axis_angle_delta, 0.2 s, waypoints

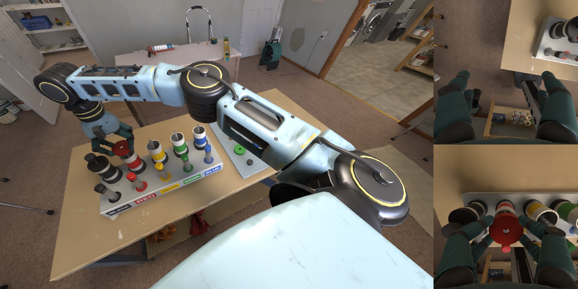R 541 50 204, 0 -1 -100, -17 -99 1, 37, tips 19 -26 130, 19 27 131, -19 30 131, -19 -29 131. L 442 362 323, 0 0 -100, 0 -100 0, 112, tips 19 66 131, 19 -66 131, -19 -66 131, -19 66 131. Base. Head -35 52. Camera 115 -42 589, 50 -36 -79, -58 -81 0

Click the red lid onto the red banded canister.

right position: 0.1 0.1 -0.6; gripper: 2.2; thumb: -0.1 2.1 -0.7; index: 0.3 -3.3 -1.4; middle: 0.3 -3.6 -1.5; ring: 0.3 3.5 -1.5
left position: 0.0 0.0 0.0; rotation: 0.70 -0.71 0.06 0.1
base: 0.0 0.0 0.0
